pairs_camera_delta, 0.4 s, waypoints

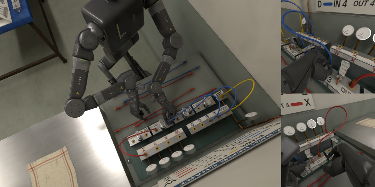R 38 129 994, 69 50 53, -38 87 -32, 13, tips 16 28 124, 15 67 125, 6 44 74, -10 41 66, -21 40 59. L 167 169 1011, -4 91 40, -96 -15 25, 0, tips 16 -37 123, 16 -58 126, 7 -45 62, -10 -43 56, -22 -42 51. Base. Camera 1076, -7 -37 -93

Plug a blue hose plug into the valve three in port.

R: position x=+1 y=+0 z=+0 rotation rx=-0.1 ry=-0.2 rz=-0.5 grip=-1 thumb thumb_x=+0 thumb_y=+0 thumb_z=+0 index index_x=+0 index_y=+0 index_z=+0 middle middle_x=+0 middle_y=+0 middle_z=+0 little little_x=+0 little_y=+0 little_z=-1 | L: position x=+1 y=+4 z=+9 rotation rx=+0.2 ry=+0.0 rz=+0.0 thumb thumb_x=+3 thumb_y=-36 thumb_z=-20 index index_x=+8 index_y=+40 index_z=-24 middle middle_x=+0 middle_y=+0 middle_z=+0 ring ring_x=+0 ring_y=+1 ring_z=+0 little little_x=+1 little_y=+2 little_z=+1 | base forward=+0 left=+0 turn_left=+0.0
